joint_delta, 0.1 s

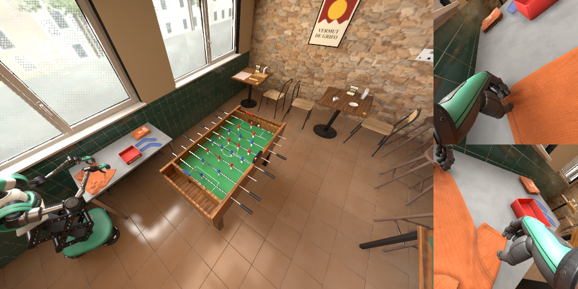R joints 64 17 -61 77 47 -62 13, 603 29 84, 1 1 -100, 79 61 1, 33, tips 15 23 125, 21 71 126, 4 71 125, -13 72 121, -27 74 109. L joints 13 33 0 101 25 -69 15, 531 362 17, 1 0 -100, -99 -15 -1, 18, tips 15 -30 124, 21 -63 125, 4 -63 125, -13 -58 121, -28 -60 109. Torso joints 248. Base. Camera 796 -1573 1436, 48 46 -74, 64 -76 -6

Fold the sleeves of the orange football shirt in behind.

R517460501413516522457499t500500500i500499500m500500500r500500500l500500500 L500500500499500501500499t500500500i500500500m500501500r500501500l500501500 B500500500
